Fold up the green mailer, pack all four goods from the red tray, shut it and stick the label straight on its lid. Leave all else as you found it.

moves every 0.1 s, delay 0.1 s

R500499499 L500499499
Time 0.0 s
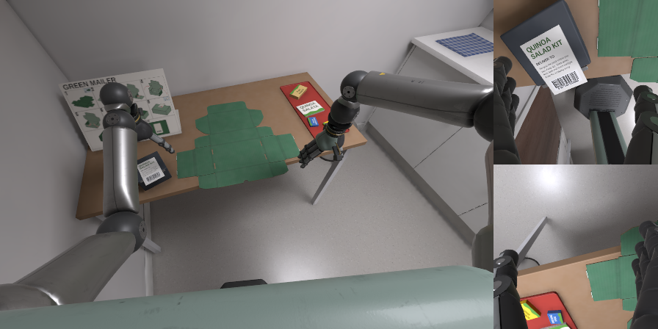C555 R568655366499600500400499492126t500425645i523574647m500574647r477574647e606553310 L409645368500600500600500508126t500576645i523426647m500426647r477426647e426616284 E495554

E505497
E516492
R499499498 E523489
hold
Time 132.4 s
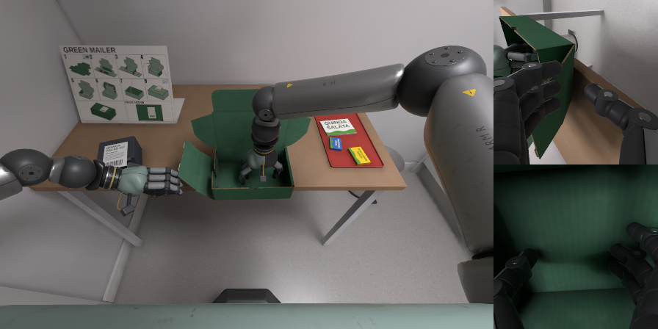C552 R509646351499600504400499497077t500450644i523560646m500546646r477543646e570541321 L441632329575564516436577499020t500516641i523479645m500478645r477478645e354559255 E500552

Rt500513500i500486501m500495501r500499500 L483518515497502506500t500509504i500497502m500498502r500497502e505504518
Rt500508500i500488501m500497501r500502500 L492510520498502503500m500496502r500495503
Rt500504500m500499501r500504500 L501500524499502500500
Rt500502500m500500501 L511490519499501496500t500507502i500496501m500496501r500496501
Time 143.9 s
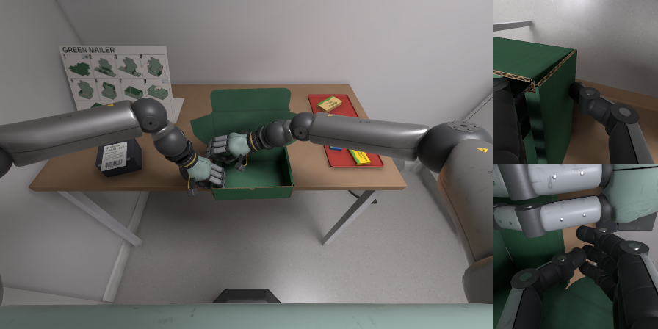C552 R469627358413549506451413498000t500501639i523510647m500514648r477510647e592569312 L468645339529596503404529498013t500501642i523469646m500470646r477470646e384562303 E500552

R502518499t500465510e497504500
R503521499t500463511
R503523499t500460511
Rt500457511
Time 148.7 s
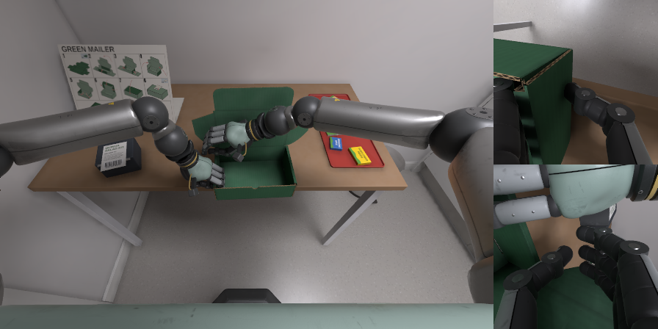C553 R469616357414550505449414500005t500488645i523510647m500511647r477510647e594562312 L469644338529596502404529498003t500495640i523474646m500475646r477475645e385562302 E500552

hold
hold
hold
R502507499501498501500 Lt500484490i500513496m500512497r500511497
R504514500501496501500 L500500499t500487493i500511497m500510498r500508498
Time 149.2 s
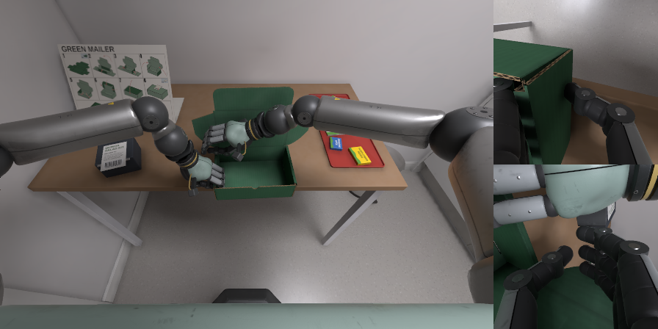C553 R468616357414550505450414499005t500488645i523510647m500511647r477510647e594562311 L469644338529596502404529498003t500495640i523474646m500475646r477475645e385562302 E500552

R504516500 L500501499t500489495i500509498m500508499r500507499
R503513499 Lt500491495i500508498m500507498r500506499
R503511499 L501500499t500492496i500507499m500506499r500505499
R503510499 L501500499i500507498m500506498
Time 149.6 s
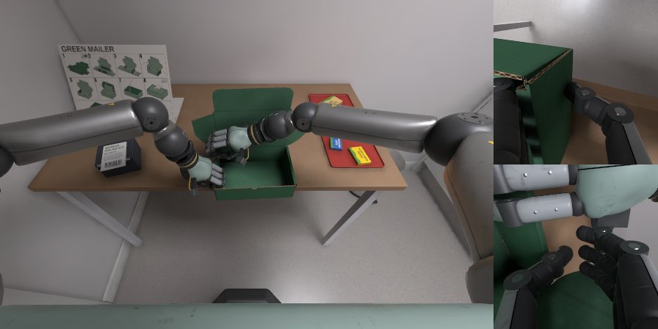C553 R470622357413550503450413497005t500488645i523510647m500511647r477510647e593565311 L468644338529596502404529498004t500496641i523474646m500474646r477475646e385562302 E500552

R503511499 L501501499t500493496
R503514499t500499500 L500501499i500506498m500505498r500505499
R503516499 L500501499t500494497r500504499
R502517498t500491504
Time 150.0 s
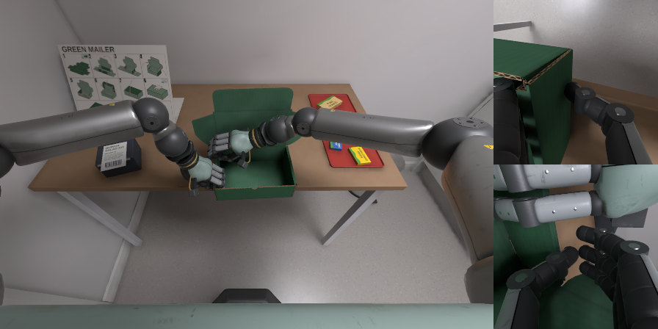C553 R471626358413549503451413497000t500497641i523510647m500511647r477510647e593567311 L468645339529596502404529498004t500496641i523473646m500474646r477474646e385562303 E500552

R502515498t500486506
Rt500482508 Lt500495498
R501512498499500499500t500478509
Rt500475509
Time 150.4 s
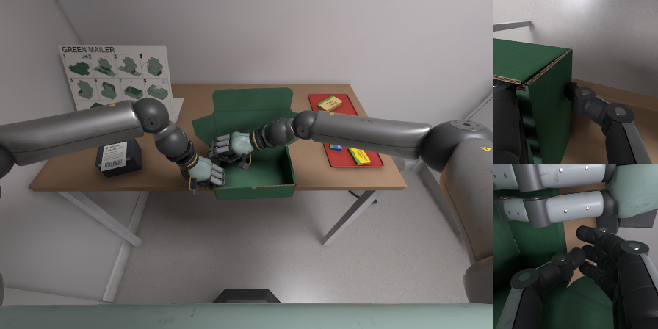C552 R471627358413549503451413496000t500501639i523510647m500514648r477510647e593568311 L468645339529596502404529498004t500496641i523473646m500474646r477474646e385562303 E500552

Rt500472510
R501509498t500469510
R501498499t500467510
R501485499t500466510e501488502
